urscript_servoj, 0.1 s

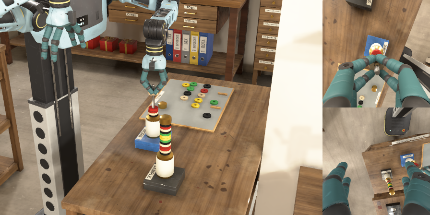R joints 171 81 -138 114 -67 115 123, 343 -379 452, 0 0 -100, 0 100 0, 112, tips 19 -66 131, 19 66 131, -19 66 131, -19 -66 131. L joints 83 4 -87 77 83 -85 99, 470 -76 227, 3 -9 -100, -90 -44 1, 0, tips 20 6 128, 19 -8 129, -19 -11 129, -19 13 130. Torso joints 870. Base. Camera 1265 -1345 953, -45 76 -47, 85 52 1
servoj([2.9850, 1.4188, -2.4104, 1.9957, -1.1665, 2.0113, 2.1551]) # right
rq_move(0) # right
set_thumb([0.019, -0.066, 0.131]) # right
set_index([0.019, 0.066, 0.131]) # right
set_middle([-0.019, 0.066, 0.131]) # right
set_ring([-0.019, -0.066, 0.131]) # right
servoj([1.4540, 0.0724, -1.5234, 1.3501, 1.4400, -1.4877, 1.7258]) # left
rq_move(255) # left
set_thumb([0.020, 0.006, 0.128]) # left
set_index([0.019, -0.008, 0.129]) # left
set_middle([-0.019, -0.011, 0.129]) # left
set_ring([-0.019, 0.013, 0.130]) # left
set_torso([0.870])
set_base([0.000, 0.000, 0.0000])

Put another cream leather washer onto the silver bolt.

servoj([2.9844, 1.4203, -2.4112, 1.9974, -1.1676, 2.0104, 2.1558]) # right
servoj([1.4142, 0.0065, -1.5812, 1.2412, 1.4279, -1.4742, 1.6912]) # left
set_thumb([0.018, -0.001, 0.124]) # left
set_index([0.019, 0.008, 0.121]) # left
set_middle([-0.019, 0.006, 0.121]) # left
set_ring([-0.019, -0.007, 0.120]) # left
set_base([0.000, 0.000, -0.0001])
